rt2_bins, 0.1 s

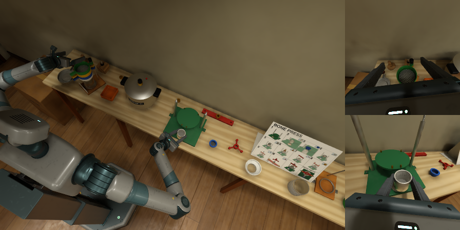R 578 -406 82, 81 -30 -50, -35 -94 0, 55. L 642 424 345, 81 14 -57, 17 -98 0, 128. Base. Camera 41 -532 1411, 43 16 -89, 44 -90 5

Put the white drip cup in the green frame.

0 129 128 128 128 128 128 152 128 128 128 128 128 128 0 128 128 128
